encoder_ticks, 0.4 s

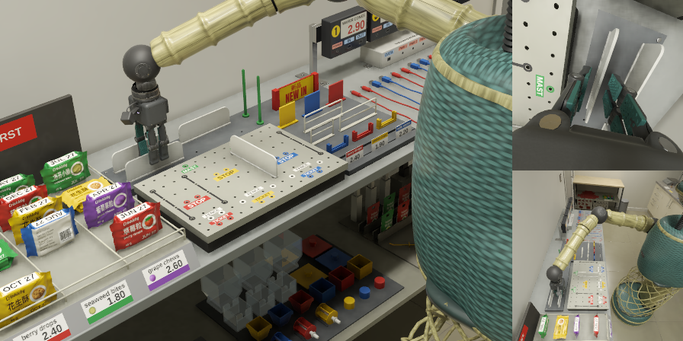R joints 107 -7 55 64 -56 -67 -29, 829 238 24, 0 0 -100, 100 -4 0, 32. Torso joints 612. Camera -570 1155 975, 64 -57 -52, -68 -73 -4
3267,1971,2678,2775,1412,1281,1713,32,612

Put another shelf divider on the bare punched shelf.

3259,1968,2671,2772,1411,1289,1712,0,612
